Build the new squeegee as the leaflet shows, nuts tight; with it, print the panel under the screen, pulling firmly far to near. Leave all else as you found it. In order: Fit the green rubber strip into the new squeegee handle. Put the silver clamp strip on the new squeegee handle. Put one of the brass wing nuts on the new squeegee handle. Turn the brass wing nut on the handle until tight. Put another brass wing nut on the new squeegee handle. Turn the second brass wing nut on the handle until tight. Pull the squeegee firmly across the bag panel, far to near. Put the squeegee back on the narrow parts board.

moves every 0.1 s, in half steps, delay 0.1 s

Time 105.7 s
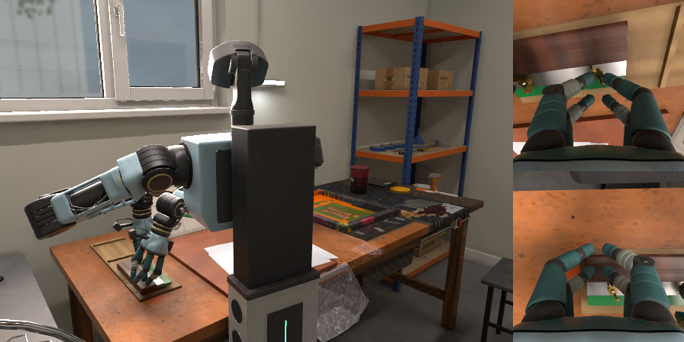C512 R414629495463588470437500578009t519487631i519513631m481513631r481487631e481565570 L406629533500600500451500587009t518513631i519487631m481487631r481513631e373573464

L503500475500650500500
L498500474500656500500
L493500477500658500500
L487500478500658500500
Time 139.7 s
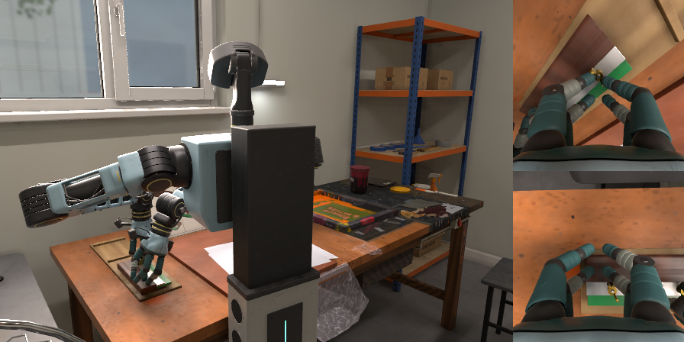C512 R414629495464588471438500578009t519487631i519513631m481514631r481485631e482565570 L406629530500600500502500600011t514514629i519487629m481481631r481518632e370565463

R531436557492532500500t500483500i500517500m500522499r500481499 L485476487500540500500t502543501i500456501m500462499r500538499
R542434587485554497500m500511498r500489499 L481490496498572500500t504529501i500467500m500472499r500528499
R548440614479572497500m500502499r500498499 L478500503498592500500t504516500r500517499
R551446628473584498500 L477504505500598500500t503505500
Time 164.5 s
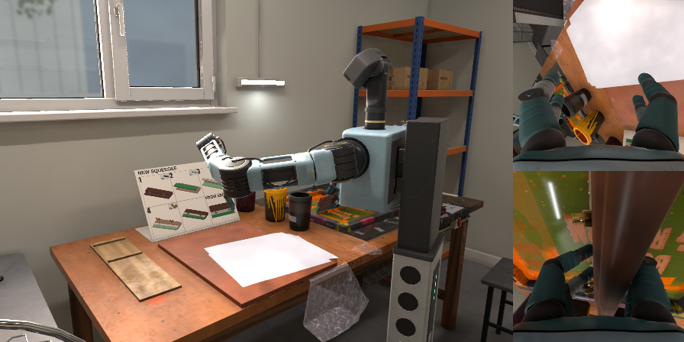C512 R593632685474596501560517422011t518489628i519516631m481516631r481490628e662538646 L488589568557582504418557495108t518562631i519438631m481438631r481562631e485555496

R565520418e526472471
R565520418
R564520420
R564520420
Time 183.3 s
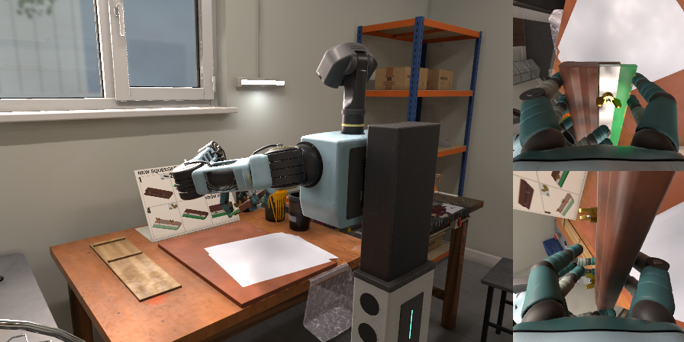C512 R490597584425567497566573483042t518472631i519529631m481529631r481471631e604578607 L484598568552584483419555520087t518551632i519448632m481449632r481551632e453559501

R597452521507502486500
R606484542516506472500 L499498496502502502500
R603524559523510458500 L483504489509512502500
R596550571528512451500 L461510480519526502500
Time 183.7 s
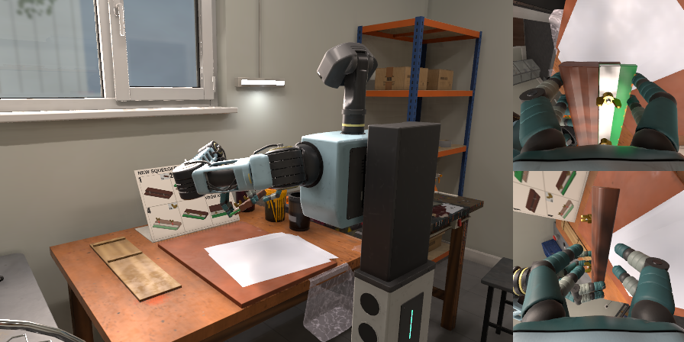C512 R504590588429571501570570484042t518471631i519529631m481529631r481471631e612573609 L485598568552584483419554520087t518551632i519448632m481449632r481551632e453559501

R586564573527512449500 L433518468530542504500
R577564569526510451500 L412524456538556506500
R564554555523510458500 L398530449543568509500
R550542542519508467500 L391532445543574511500
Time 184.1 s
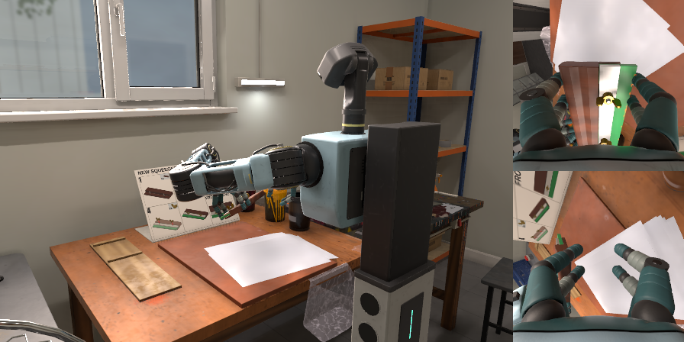C512 R520601601453586517586549489042t518471631i519529631m481529631r481471631e618569611 L473602563546587485426547548087t518551632i519448632m481449632r481551632e450559494

R532526525 L387534444541578511500
L385534444540580514500
R509504504503502495500 L383534444538582514500
L383534444536584514500
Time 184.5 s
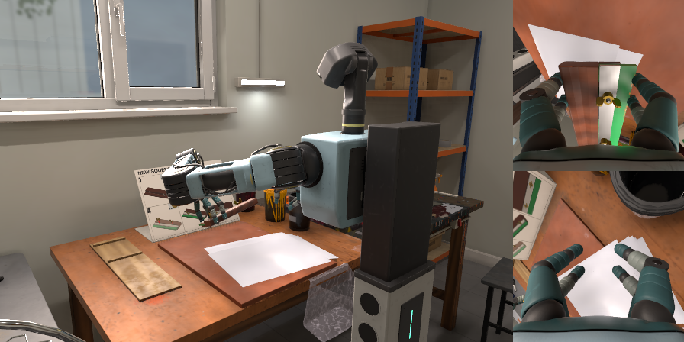C512 R525605605463590524591540489042t518471631i519529631m481529631r481471631e618568611 L454608555535593489454528584087t518551632i519448632m481449632r481551632e448559484

L384534442532584515500
L384534442530584516500
L384534442526584517500
L383534444524586517500
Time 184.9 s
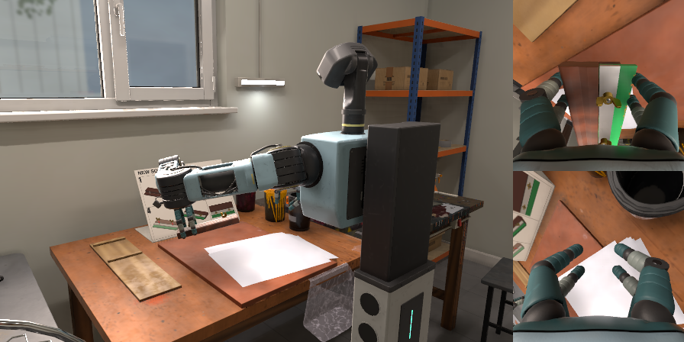C512 R525605605464590525591539489042t518471631i519529631m481529631r481471631e618568611 L437613547524597492491510599087t518551632i519448632m481448632r481551632e448558479

L383534444520586518500
L385534444519586518500
L389534443515584519500
L394534446513582520500
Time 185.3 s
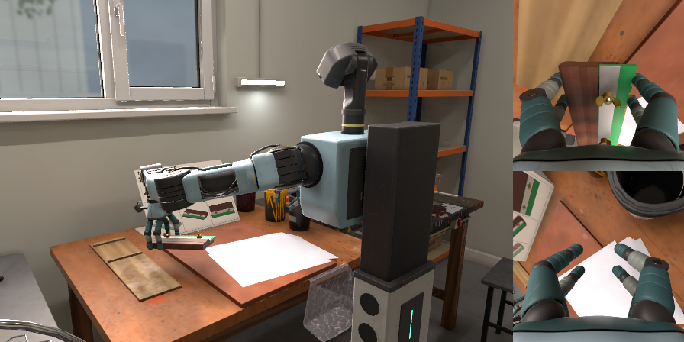C512 R525605605464590525591539489042t518471631i519529631m481529631r481471631e618568611 L415620538511599496544499590087t518551632i519448632m481448632r481551632e447558473

L410534455510568516500
L430534464505552513500
L456534477502534510500
L477534487501520506500
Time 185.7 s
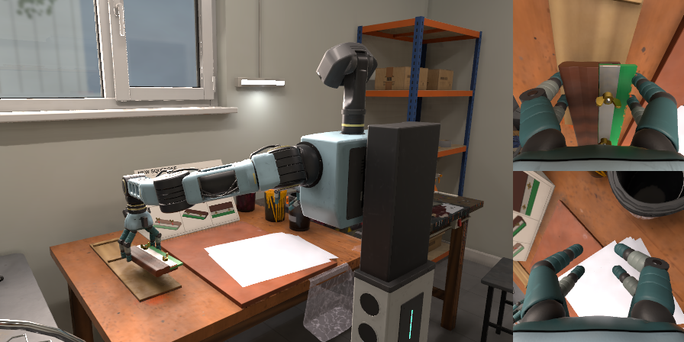C512 R525605605464590525591539489042t518471631i519529631m481529631r481471631e618568611 L401627531501600500574499567087t518551632i519448632m481448632r481551632e448559472

L490534494
L497534497
L502536500
L504534499
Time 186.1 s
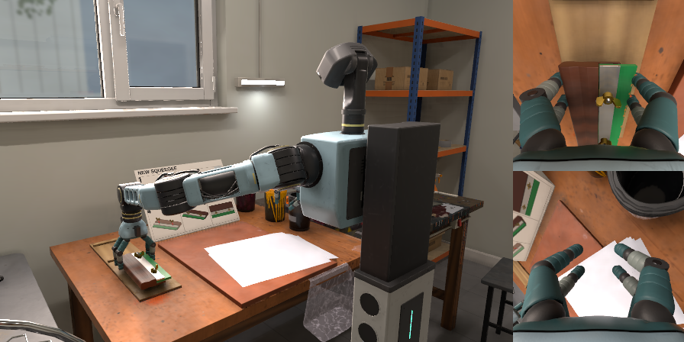C512 R525605605464590525591539489042t518471631i519529631m481529631r481471631e618568611 L398632530500600500578500562087t518551632i519448632m481448632r481551632e448561473

L504522499
hold
hold
hold
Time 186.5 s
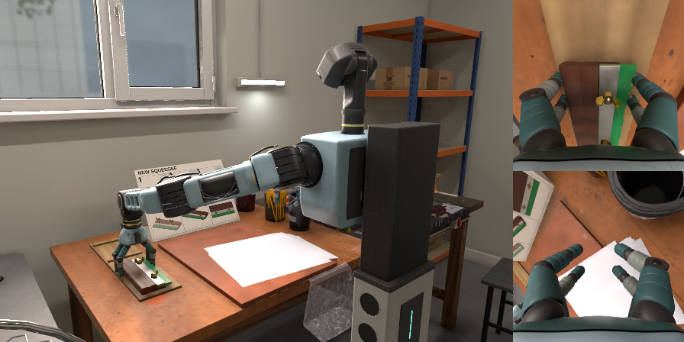C512 R525605605464590525591539489042t518471631i519529631m481529631r481471631e618568611 L398637530500600500578500562087t518551632i519448632m481448632r481551632e448563475

L504498499500500502500
hold
hold
hold
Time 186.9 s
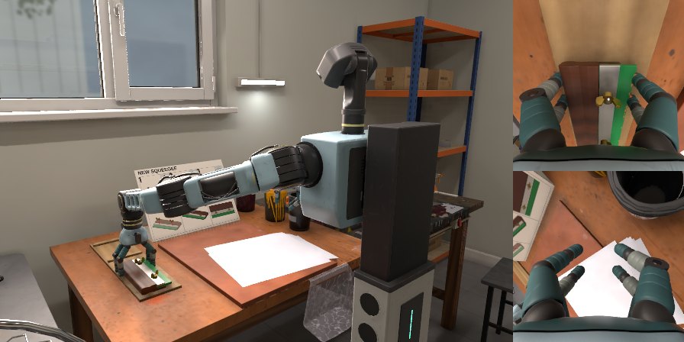C512 R525605605464590525591539489042t518471631i519529631m481529631r481471631e618568611 L398637530500600500578500562087t518551632i519448632m481448632r481551632e448563475

Lt500481500i500530499m500530499r500470499
Lt500501500i500501500m500501500r500501500
Lt500502500i500498500m500498500r500502500
Lt500504500i500496500m500496500r500504500
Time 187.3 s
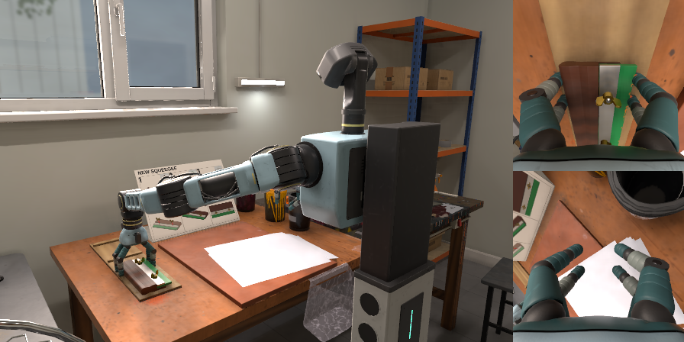C512 R525605605464590525591539489042t518471631i519529631m481529631r481471631e618568611 L398637530500600500578500562090t518553631i519447632m481447632r481553632e448563475

Lt500507500i500493500m500494500r500506500
Lt500507500i500492500m500493500r500507500
Lt500504500i500496500m500496500r500504500
Li500499500
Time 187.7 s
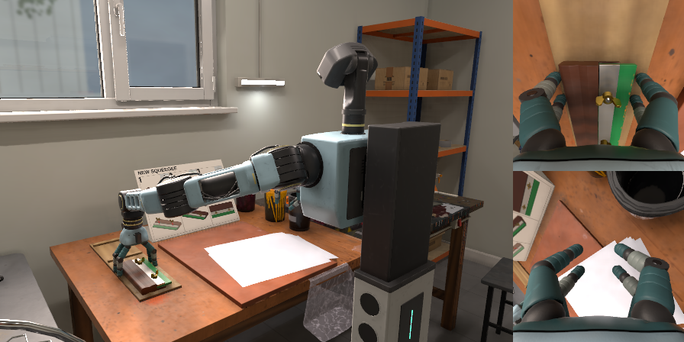C512 R525605605464590525591539489042t518471631i519529631m481529631r481471631e618568611 L398637530499600500578501562106t518561631i519439632m481440632r481560632e448563474

L502488500i500501499r500500499
L502470500
L500446498500500502500i500500499
L497424495501500506500
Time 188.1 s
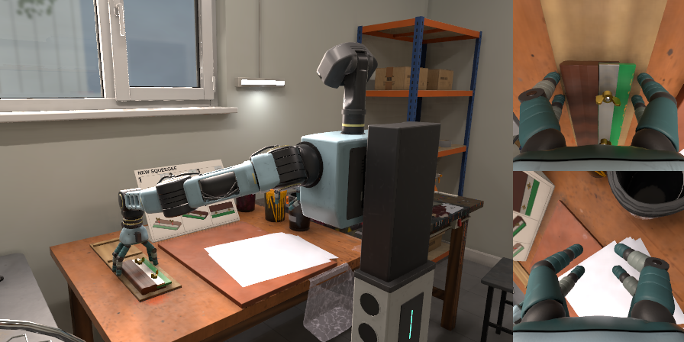C512 R525605605464590525591539489042t518471631i519529631m481529631r481471631e618568611 L398635530499600500578501562106t518561631i519439631m481439632r481560631e448562474

L486412483506500519500
L468410466513500538500
L455416455518500553500
L450428450522500561500
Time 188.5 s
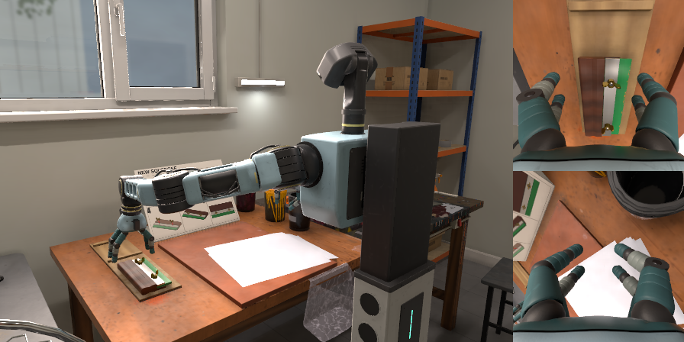C512 R525605605464590525591539489042t518471631i519529631m481529631r481471631e618568611 L394621527486599504578509563106t518561631i519439631m481439632r481561631e448555461

L455442455521500557500
L463454465517502547500
L476468477511502532500
hold
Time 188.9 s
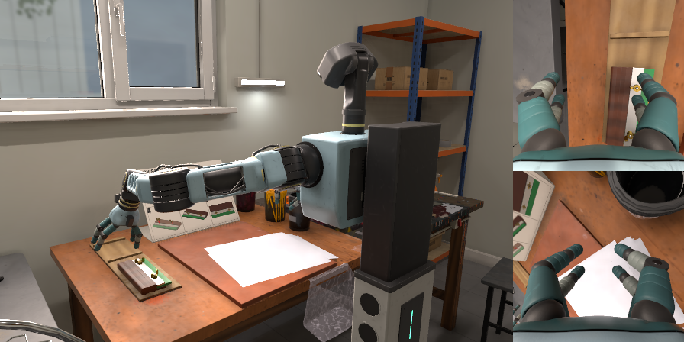C512 R525605605464590525591539489042t518471631i519529631m481529631r481471631e618568611 L386612520457589514573525564106t518561631i519439631m481439632r481561631e452551448

L497490495504500507500
L500496498
hold
hold
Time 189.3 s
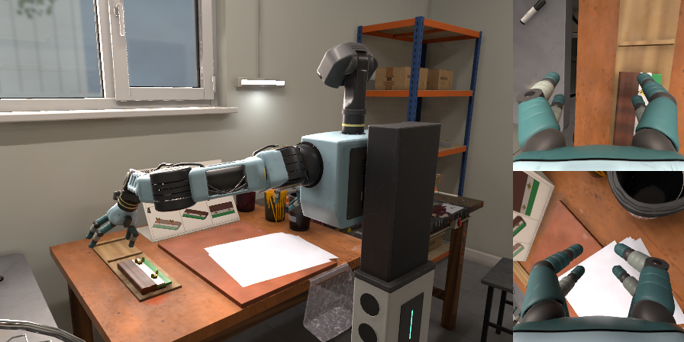C512 R525605605464590525591539489042t518471631i519529631m481529631r481471631e618568611 L385610519452586516571527565106t518561631i519439631m481439632r481561631e452550447

hold
hold
hold
hold
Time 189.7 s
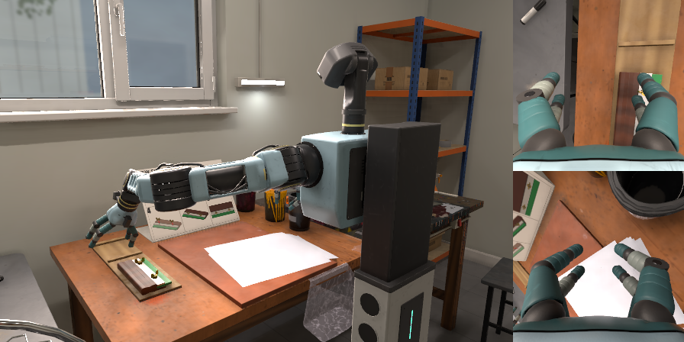C512 R525605605464590525591539489042t518471631i519529631m481529631r481471631e618568611 L385610519452586516571527565106t518561631i519439631m481439632r481561631e452550447

hold
hold
hold
hold
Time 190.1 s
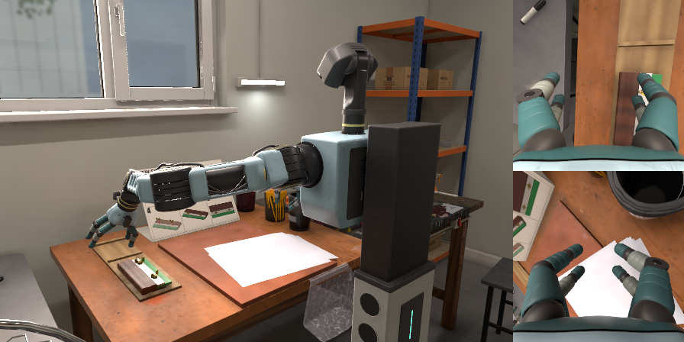C512 R525605605464590525591539489042t518471631i519529631m481529631r481471631e618568611 L385610519452586516571527565106t518561631i519439631m481439632r481561631e452550447

hold
hold
hold
hold
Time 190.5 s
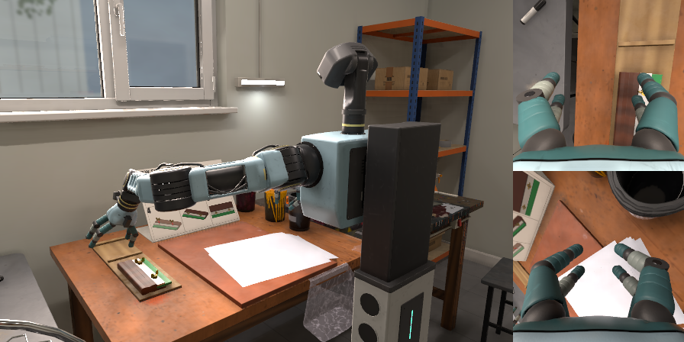C512 R525605605464590525591539489042t518471631i519529631m481529631r481471631e618568611 L385610519452586516571527565106t518561631i519439631m481439632r481561631e452550447

hold
hold
hold
hold
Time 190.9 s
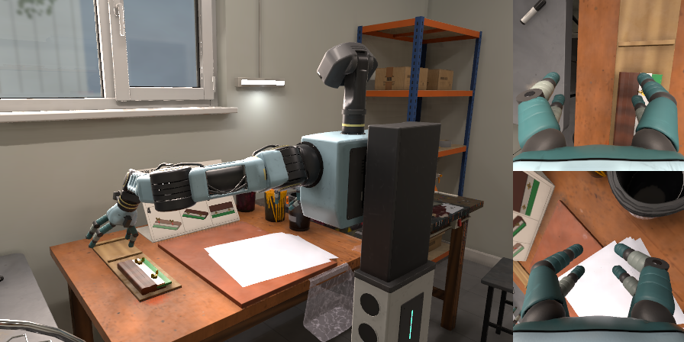C512 R525605605464590525591539489042t518471631i519529631m481529631r481471631e618568611 L385610519452586516571527565106t518561631i519439631m481439632r481561631e452550447

done
